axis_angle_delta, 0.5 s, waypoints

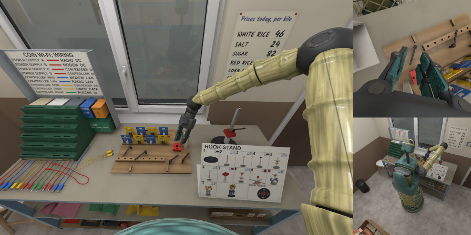R 653 -16 183, -38 31 -87, 64 77 0, 30. Base. Camera 135 1 772, 78 1 -63, 1 -100 0

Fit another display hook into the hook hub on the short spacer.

position: -3.2 5.1 -6.8; rotation: 0.33 0.35 0.88 8.1
base: 0.0 0.0 0.0
